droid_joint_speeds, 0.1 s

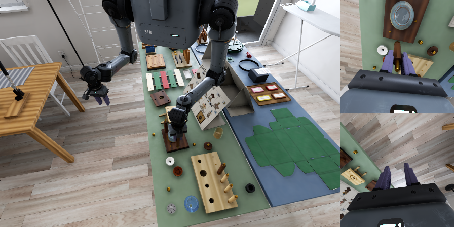R joints -20 11 2 128 33 -111 138, 299 -328 281, 0 0 -100, 21 -98 0, 38. L joints -13 7 -23 108 20 -94 39, 332 154 176, 0 0 -100, -57 82 0, 24. Torso joints 786. Base. Camera 767 295 974, -58 -24 -78, -34 94 -3

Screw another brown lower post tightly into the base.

[-0.01, 0.00, 0.01, 0.01, 0.00, 0.00, -0.01, 0.59, 0.17, 0.02, -0.48, -0.11, 0.30, 0.01, 0.72, 1.00, 0.000, 0.000, 0.000, 0.00]
